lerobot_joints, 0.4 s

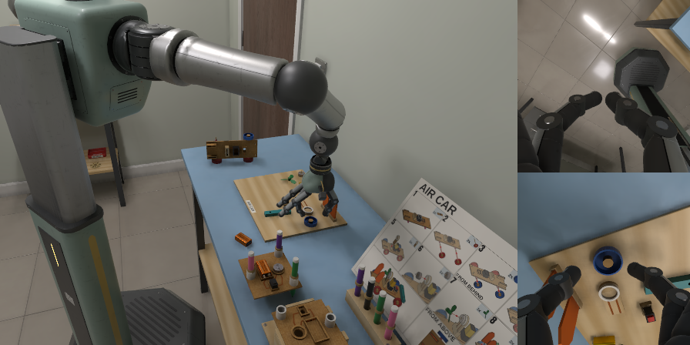R joints 88 87 -118 103 -60 -6 -27, 358 -524 58, 0 1 -100, -65 76 1, 51, tips 0 -35 145, 23 103 129, 0 34 147, -23 103 129. L joints 2 133 3 126 -66 37 -136, 375 412 397, 0 0 -100, 0 -100 0, 3, tips 0 11 145, 23 -101 131, 0 -9 146, -23 -101 131. Torso joints 834. Base. Camera -479 -930 743, 69 51 -52, 60 -80 2
{"right_j1.pos": 87.7, "right_j2.pos": 86.6, "right_j3.pos": -118.3, "right_j4.pos": 102.7, "right_j5.pos": -59.6, "right_j6.pos": -5.9, "right_j7.pos": -26.5, "right_grip.pos": 40, "right_thumb_x.pos": 0.0, "right_thumb_y.pos": -34.6, "right_thumb_z.pos": 145.3, "right_index_x.pos": 23.0, "right_index_y.pos": 102.5, "right_index_z.pos": 129.0, "right_middle_x.pos": 0.0, "right_middle_y.pos": 33.6, "right_middle_z.pos": 146.7, "right_ring_x.pos": -23.0, "right_ring_y.pos": 102.7, "right_ring_z.pos": 129.0, "left_j1.pos": 2.4, "left_j2.pos": 132.8, "left_j3.pos": 3.2, "left_j4.pos": 125.7, "left_j5.pos": -65.7, "left_j6.pos": 36.8, "left_j7.pos": -135.8, "left_grip.pos": 2, "left_thumb_x.pos": 0.0, "left_thumb_y.pos": 11.1, "left_thumb_z.pos": 145.1, "left_index_x.pos": 23.0, "left_index_y.pos": -100.9, "left_index_z.pos": 130.8, "left_middle_x.pos": 0.0, "left_middle_y.pos": -9.5, "left_middle_z.pos": 146.5, "left_ring_x.pos": -23.0, "left_ring_y.pos": -100.9, "left_ring_z.pos": 130.8, "t1.pos": 833.7, "forward.pos": 0.0, "left.pos": 0.0, "turn_left.pos": 0.0}

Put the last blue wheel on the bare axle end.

{"right_j1.pos": 87.0, "right_j2.pos": 86.0, "right_j3.pos": -118.6, "right_j4.pos": 102.9, "right_j5.pos": -58.7, "right_j6.pos": -6.6, "right_j7.pos": -25.8, "right_grip.pos": 40, "right_thumb_x.pos": 0.0, "right_thumb_y.pos": -34.5, "right_thumb_z.pos": 145.4, "right_index_x.pos": 23.0, "right_index_y.pos": 102.4, "right_index_z.pos": 129.0, "right_middle_x.pos": 0.0, "right_middle_y.pos": 33.6, "right_middle_z.pos": 146.9, "right_ring_x.pos": -23.0, "right_ring_y.pos": 102.6, "right_ring_z.pos": 129.1, "left_j1.pos": 2.3, "left_j2.pos": 132.8, "left_j3.pos": 3.2, "left_j4.pos": 125.7, "left_j5.pos": -65.7, "left_j6.pos": 36.8, "left_j7.pos": -135.8, "left_grip.pos": 3, "left_thumb_x.pos": 0.0, "left_thumb_y.pos": 11.0, "left_thumb_z.pos": 145.1, "left_index_x.pos": 23.0, "left_index_y.pos": -103.0, "left_index_z.pos": 129.2, "left_middle_x.pos": 0.0, "left_middle_y.pos": -9.7, "left_middle_z.pos": 146.6, "left_ring_x.pos": -23.0, "left_ring_y.pos": -103.0, "left_ring_z.pos": 129.2, "t1.pos": 833.6, "forward.pos": 0.0, "left.pos": 0.1, "turn_left.pos": 0.0}
